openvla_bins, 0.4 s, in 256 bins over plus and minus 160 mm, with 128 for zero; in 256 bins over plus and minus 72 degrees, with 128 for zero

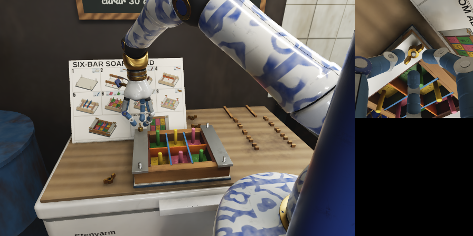R -124 9 788, -1 89 46, 90 -19 38, 27, tips 0 -22 147, 18 11 147, -18 10 146. Base. Camera 1336, 1 -89 -46

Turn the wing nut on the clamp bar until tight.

129 128 129 129 53 89 47 128 128 128 128 128 128 128 128 128 128 128 128
